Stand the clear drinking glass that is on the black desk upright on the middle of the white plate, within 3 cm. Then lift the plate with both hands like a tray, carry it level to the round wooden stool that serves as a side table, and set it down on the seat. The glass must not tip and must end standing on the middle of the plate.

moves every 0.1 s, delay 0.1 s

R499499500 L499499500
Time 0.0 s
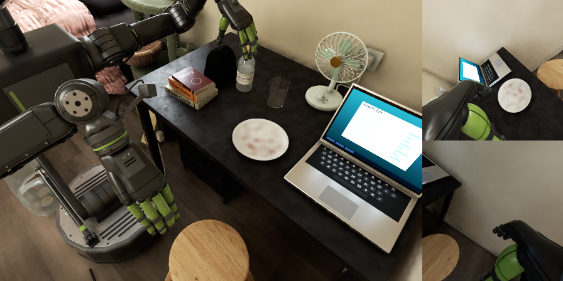C550 R475615307500600500572500430096t515488623i521606624m504606625r487607622l472604602e389590294 L518606430500600500428500570096t515512623i521394624m504394625r487393622l472396602e472610491

hold
Li501500500r500511501l500502501
Li502500500m501500500r500542494l502524507
Li502500500m502500500r502563467l506554496
Lr503549448l507560468
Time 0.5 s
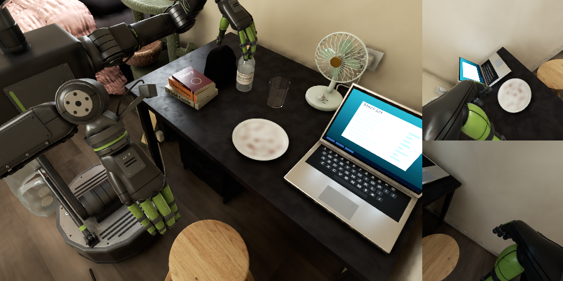C550 R475615307500600500572500430096t515488623i521606624m504606625r487607622l472604602e389590294 L518606430499600500428500570096t515512623i523395624m505394625r487425619l473413608e472610491

Ll505536455
Ll501509466
Ll500499485
Lr500499495
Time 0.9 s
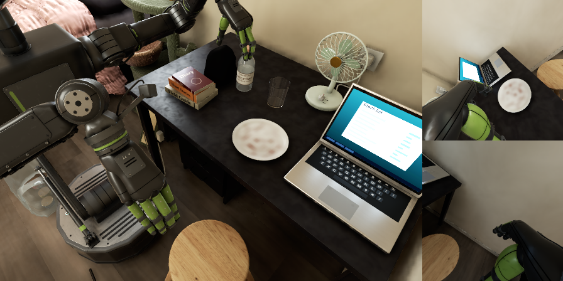C550 R475615307500600500572500430096t515488623i521606624m504606625r487607622l472604602e389590294 L518606430499600500428500570096t515512623i523394624m506394625r490461571l479462565e472610491

Ll500500497
hold
L499499500500499500500
L500500500500498501500
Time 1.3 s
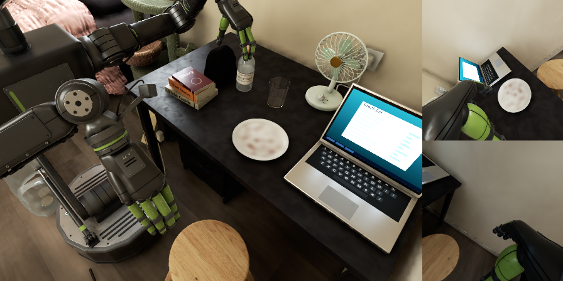C550 R475615307500600500572500430096t515488623i521606624m504606625r487607622l472604602e389590294 L518606430499600500428500570096t515512623i523394624m506394625r490460566l478461560e472610491

L502501500499498501500
L503502500499498501500
L503503500499497502500
Re501499501 L503503500499496502500e502503498
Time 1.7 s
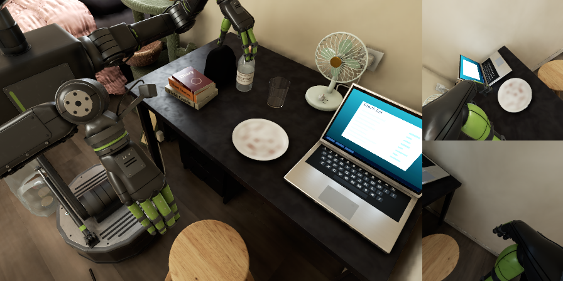C550 R475615307500600500572500430096t515488623i521606624m504606625r487607622l472604602e389590294 L519607430497600499426499567096t515512623i523394624m506394625r490460566l478461559e472610491

L504503500499496502500
L505504499499496502500
Re502500501 L506506499499495503500e502503498
L506506500499494503500e503504496
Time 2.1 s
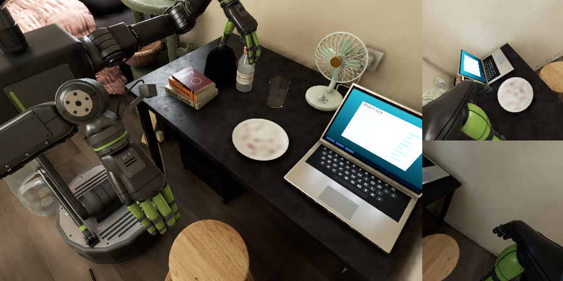C550 R475615307500600500572500430096t515488623i521606624m504606625r487607622l472604602e389590294 L522610429493600497422497562096t515512623i523394624m506394625r490460566l478461559e473610490

L507506500499494503500e503504496
L507508499499494504500e502502498
L508508499499493503500e502503497
L508508499499492503500e503505496
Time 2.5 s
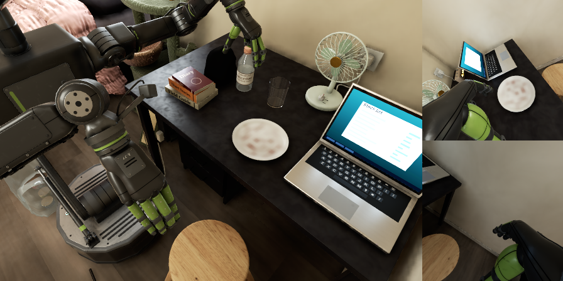C550 R475615307500600500572500430096t515488623i521606624m504606625r487607622l472604602e389590294 L525613429488599494417493555096t515512623i523394624m506394625r490460566l478461559e474612489

L508508498499492504500e502503498
L509509498499493504500e502502498
R498499500 L509510499499492504500e503505496
L509508498499492503500e504504495
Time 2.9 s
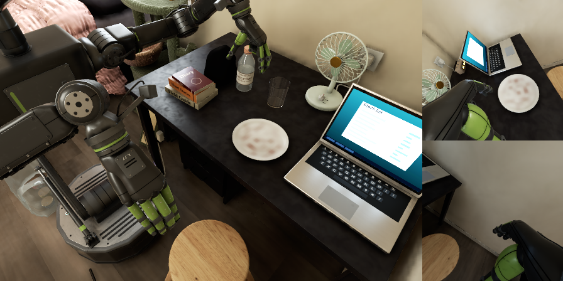C550 R475615307500600500572500430096t515488623i521606624m504606625r487607622l472604602e389590294 L530618428483598491411489545096t515512623i523394624m506394625r490460566l478461559e475613488

L509511498500492503500e504503495
L510512498501491504500e504503495
L510510498500491503500e504499496
L510510498500491503500e504500496
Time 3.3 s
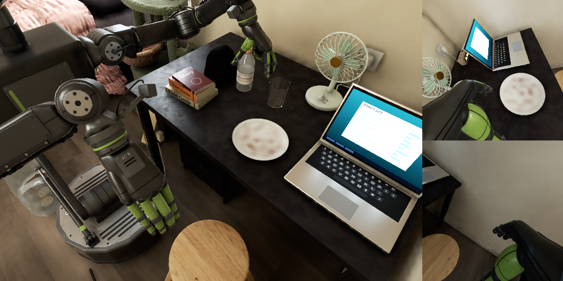C550 R475615307500600500572500430096t515488623i521606624m504606625r487607622l472604602e389589294 L534623427478597488407483533096t515512623i523394624m506394625r490460566l478461559e477614485

L510510499501491503500e505502494
L511508499501490502500e505501494
L511510499502490502500e505500494
L510510499502490502500e504500495
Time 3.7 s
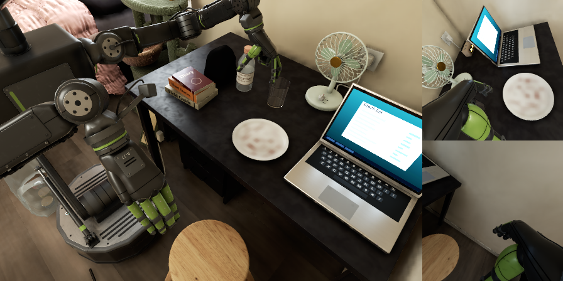C550 R475615307500600500572500430096t515488623i521606624m504606625r487607622l472604602e389590294 L539628426476596486404479519096t515512623i523394624m506394625r490460566l478461559e479613483

L510509500502490501500e504497496
L511508501502490501500e504497496
L511507502502490500500e505496495
L511507503503490500500e505496495
